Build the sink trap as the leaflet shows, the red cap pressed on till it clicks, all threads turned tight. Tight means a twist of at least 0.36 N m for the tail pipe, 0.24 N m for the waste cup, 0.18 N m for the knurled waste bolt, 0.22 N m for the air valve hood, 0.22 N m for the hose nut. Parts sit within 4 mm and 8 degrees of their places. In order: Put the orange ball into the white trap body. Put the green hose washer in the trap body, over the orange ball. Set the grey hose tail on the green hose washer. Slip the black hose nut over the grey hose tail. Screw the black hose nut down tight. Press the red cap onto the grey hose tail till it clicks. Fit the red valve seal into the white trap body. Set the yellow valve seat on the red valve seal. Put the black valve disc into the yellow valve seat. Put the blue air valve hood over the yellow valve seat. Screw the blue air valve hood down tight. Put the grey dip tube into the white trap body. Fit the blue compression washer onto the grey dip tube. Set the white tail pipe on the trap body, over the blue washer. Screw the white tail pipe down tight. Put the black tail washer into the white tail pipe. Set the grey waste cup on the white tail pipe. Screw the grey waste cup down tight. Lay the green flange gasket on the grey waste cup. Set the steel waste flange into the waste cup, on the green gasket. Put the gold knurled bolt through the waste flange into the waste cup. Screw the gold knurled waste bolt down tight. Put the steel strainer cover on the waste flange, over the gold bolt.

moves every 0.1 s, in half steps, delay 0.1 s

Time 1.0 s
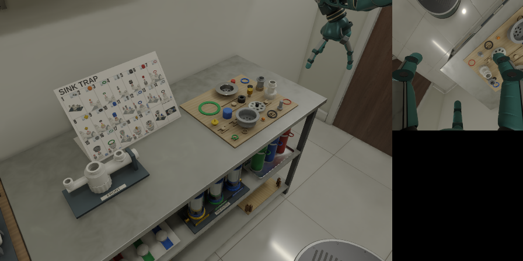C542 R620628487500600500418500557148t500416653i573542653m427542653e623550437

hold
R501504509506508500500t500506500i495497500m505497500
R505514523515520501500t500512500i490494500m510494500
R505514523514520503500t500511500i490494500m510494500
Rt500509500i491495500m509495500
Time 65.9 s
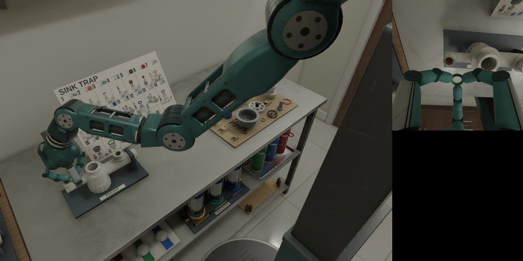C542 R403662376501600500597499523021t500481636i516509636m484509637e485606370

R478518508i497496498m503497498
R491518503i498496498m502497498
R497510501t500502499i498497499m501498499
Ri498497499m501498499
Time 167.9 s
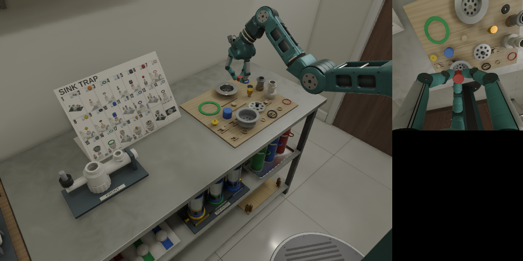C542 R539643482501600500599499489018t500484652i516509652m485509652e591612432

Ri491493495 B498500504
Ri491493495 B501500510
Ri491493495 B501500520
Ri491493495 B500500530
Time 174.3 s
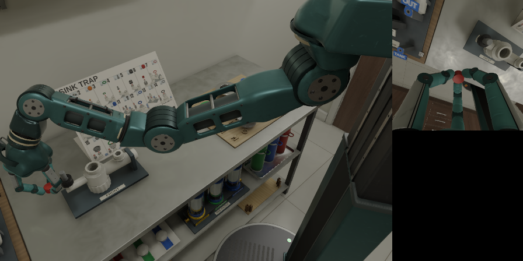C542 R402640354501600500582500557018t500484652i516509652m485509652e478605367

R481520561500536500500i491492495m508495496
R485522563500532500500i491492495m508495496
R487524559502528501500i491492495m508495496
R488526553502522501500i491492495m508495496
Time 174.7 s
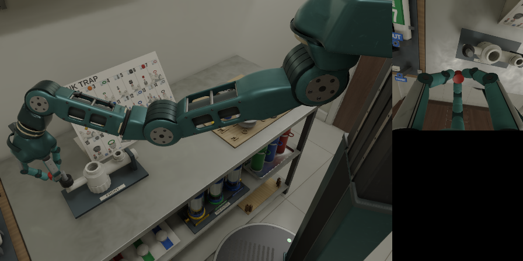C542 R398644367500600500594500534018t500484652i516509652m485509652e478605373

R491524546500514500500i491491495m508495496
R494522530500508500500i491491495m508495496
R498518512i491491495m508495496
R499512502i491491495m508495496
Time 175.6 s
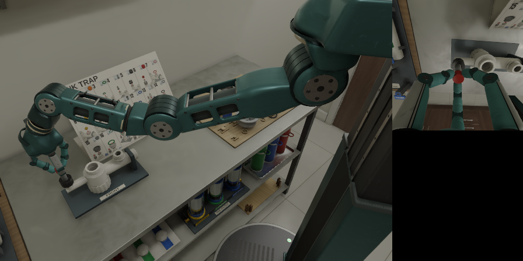C542 R396651377500600500597500523018t500484652i516509652m485509652e478605377

Ri491491495
Ri491491494
Ri491491494
Ri491491495
Ri491491495m508495496
R500504500499500502500t500509496i491491495m508494496
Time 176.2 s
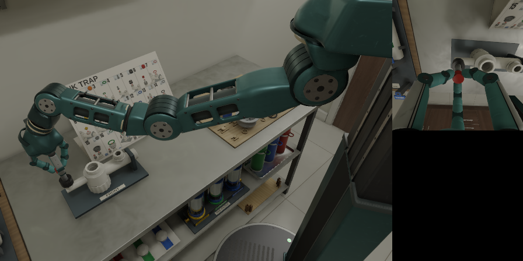C542 R396651377500600500597500523018t500484652i516509652m485509652e478605377

R502508501i491491495m509494496
R502510501i491491495m509494496
R499508502i491491495m509494496
R500506500i491491495
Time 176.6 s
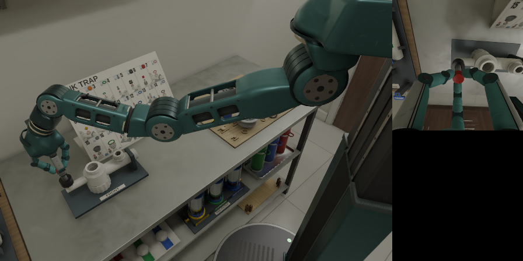C542 R396652377499600500597501523018t500484652i516509652m485509652e478606377

R500506500i491491495
R500510500i491491495
R500510500i490491495
R500510500i490491494
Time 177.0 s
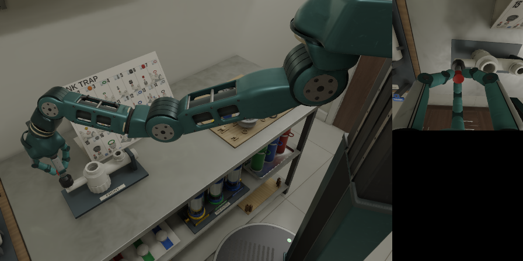C542 R396654377499600500597501523018t500484652i516509652m485509652e478606377

R500508500i490491494
Ri491491494
R500502500i490491494m509494495
Ri490491494m510494495
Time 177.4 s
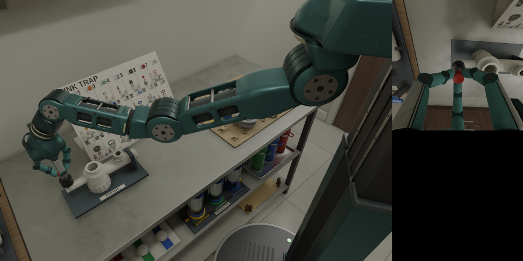C542 R396655377500600500597501523018t500484652i516509652m485509652e479607377

Ri490491494
Rt500510495i490490494m510493495
Ri490490494m510493495
R500502500t501512494i487489492m513491492
R500504500t501519489i478483484m524485484
R500508500t501526484i469479476m532481476
R500512500t501528482i468478473m533480473
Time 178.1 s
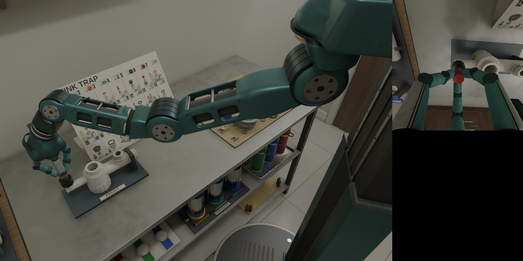C542 R396656377499600500597501523017t500485652i516509652m485509652e479607377

R502514501t501529481i466477471m535479471
R502518501t501529481i466477471m535479471
R500522500t501529481i466477471m534479471
R502524501i466477471
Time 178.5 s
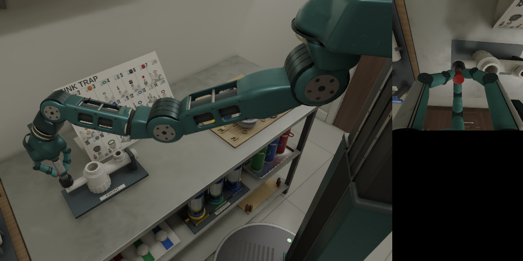C542 R396656377499600500597502523016t500486651i515509651m486508651e479607377

R502528501i466477472
R500532500t501529481i466477471m534480472
R502534501
R502536501
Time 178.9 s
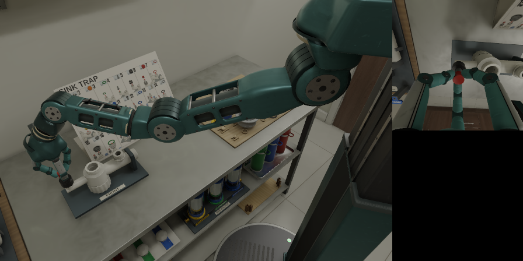C542 R396657377498600500597502523016t500486651i515509651m486508651e479607377

R502540501
R502544501
R502548501
R502550501
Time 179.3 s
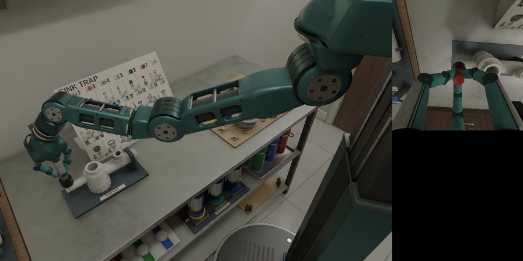C542 R396657377497600500597503523016t500486651i515509651m486508651e479607377

R502554501
R489510501501500498500
R489508501
hold
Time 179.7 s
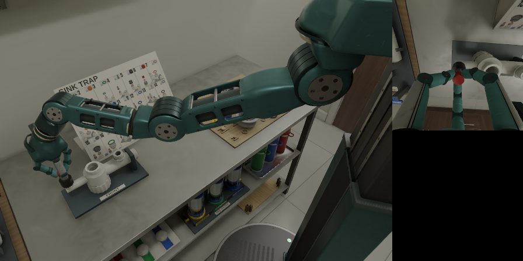C542 R396656377497600500597503523016t500486651i515509651m486508651e478606377

hold
hold
hold
R491510501
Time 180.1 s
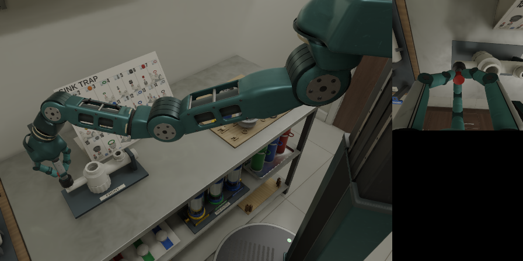C542 R395656377498600500597502523016t500487651i515509651m485509651e478606377

R491508501
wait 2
Rt500520488i473484481m528484480
Rt500504499i486492494m514492494
Rt500469508i519511507m481511507
Rt500441505i548528504m455526505
Rt500437500i553531501m447531501
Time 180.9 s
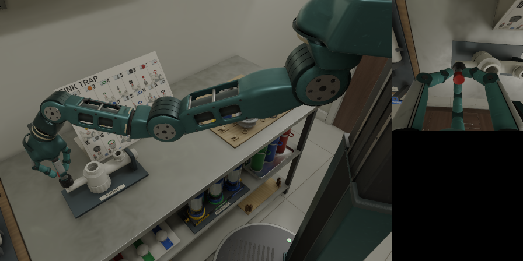C542 R395657377497600500597502523038t500470657i523513655m477513656e478606377

Rt500465496
Rt500486496i519511495m479512494
Rt500493497
Ri504502498
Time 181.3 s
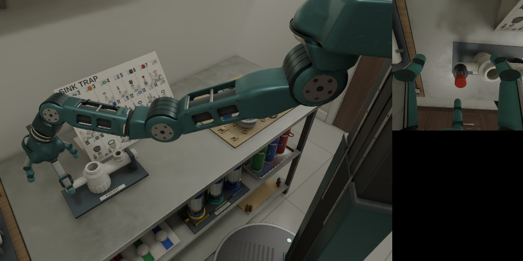C542 R394657377498600500597502523145t500420654i570541654m430541654e478606377

hold
hold
R503480499
R504456499
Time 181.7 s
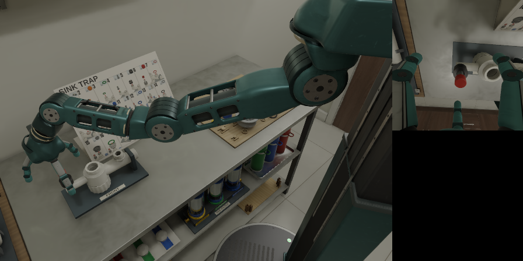C542 R394657377498600500597502523148t500416652i573542653m427542653e478606377

R508436501
R513424500
R522414499
R528406499
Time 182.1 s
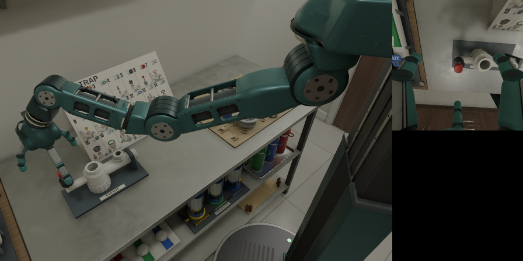C542 R396643377497600500597503523148t500416652i573542653m427542653e478605377

R539406498
R545408498
R545420498
R540432499
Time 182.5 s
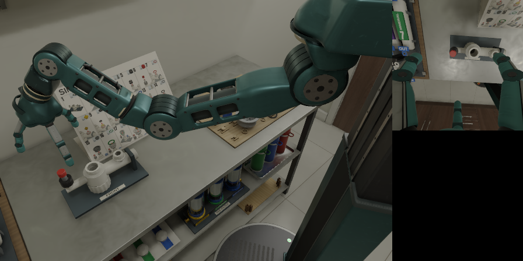C542 R405623377497600500597503523148t500416652i573542653m427542653e478604377

R536448499
R528462499
R515480499
R504492499
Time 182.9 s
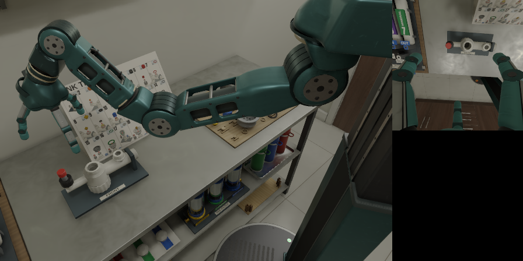C542 R411613377497600500597503523148t500416652i573542653m427542653e477603377

hold
hold
hold
B500500496
B500500488
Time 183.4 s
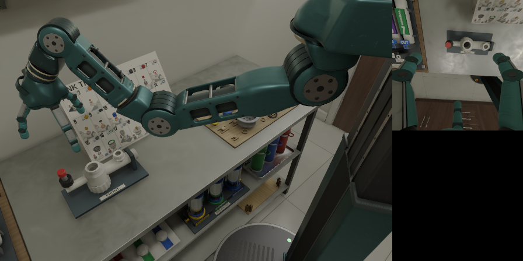C542 R412612377498600500597502523148t500416652i573542653m427542653e477602377

B500500478
R501500504 B500500470
B500500462
B500500454
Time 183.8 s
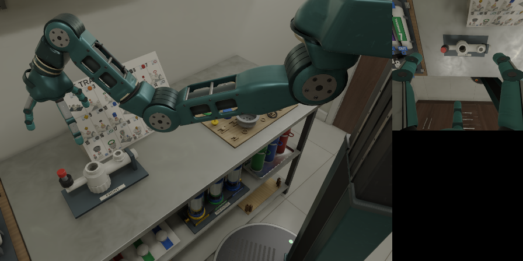C542 R412612386498600500598502517148t500416652i573542653m427542653e477602383

R501500503 B500500447
B500500441
B500500435
B500500429
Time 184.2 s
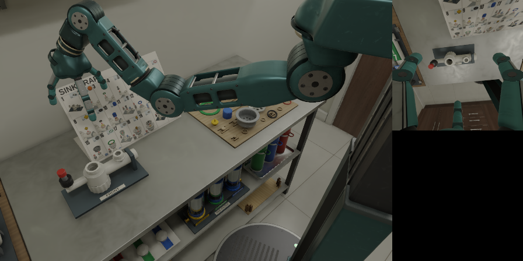C542 R418612411498600501600502502148t500416652i573542653m427542653e481602398

B500500425
B500500422
R502500501 B500500420
B500500417
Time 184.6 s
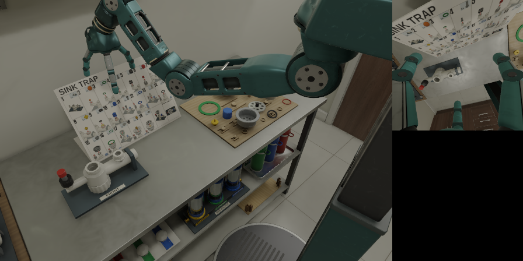C542 R431613445498600501598502480148t500416652i573542653m427542653e491602418

B500500416
B500500416
B500500417
B500500419
